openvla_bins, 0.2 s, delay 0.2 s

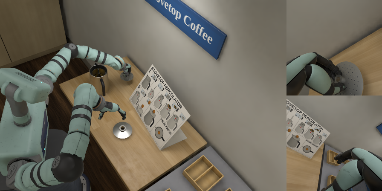R -137 93 1147, -7 63 77, 99 -6 14, 81, tips 13 -10 103, 18 89 104, 3 90 105. L -111 -146 1815, -7 63 77, -52 64 -56, 11, tips 12 -22 104, 21 -46 105, 6 -45 104. Base. Camera 1390, 7 -63 -77

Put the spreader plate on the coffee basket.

128 128 128 128 128 128 255 128 128 128 128 128 128 128 128 128 117 109 96 128 128 128 0 128 127 127 128 128 128 128 128 128 128 128 128
